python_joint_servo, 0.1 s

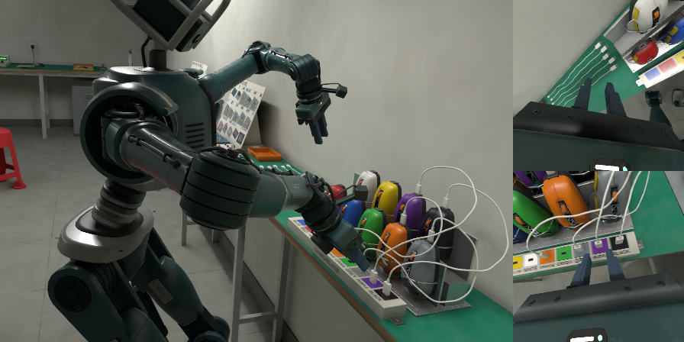R joints 92 53 -109 123 42 -50 64, 492 -137 884, 61 29 -74, 45 -89 2, 28. L joints 128 54 -110 125 89 -98 36, 414 271 1049, 32 35 -88, -40 -79 -46, 26. Torso joints 345. Base. Camera 337 -996 1307, -7 96 -28, 99 10 7
right.servo_j([1.598, 0.919, -1.899, 2.144, 0.728, -0.866, 1.112])
right.gripper.move(0.028)
left.servo_j([2.239, 0.936, -1.924, 2.177, 1.545, -1.717, 0.637])
left.gripper.move(0.026)
torso.move(0.345)
base.move(0.000, 0.000, 0.000)

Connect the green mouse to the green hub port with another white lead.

right.servo_j([1.732, 0.925, -1.915, 2.195, 0.953, -0.955, 0.965])
left.servo_j([2.235, 0.913, -1.926, 2.157, 1.563, -1.740, 0.542])
